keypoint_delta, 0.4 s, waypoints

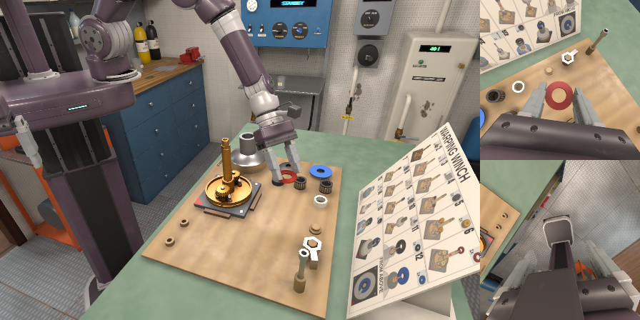R -439 256 401, 0 100 0, -87 0 -50, 94. L 106 387 553, 28 81 -51, -88 1 -48, 49. Base. Camera 548, -2 53 85, 100 3 0

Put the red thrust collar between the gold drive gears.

R500500500500500500500500500 L388411561526502509500503513 B500500500
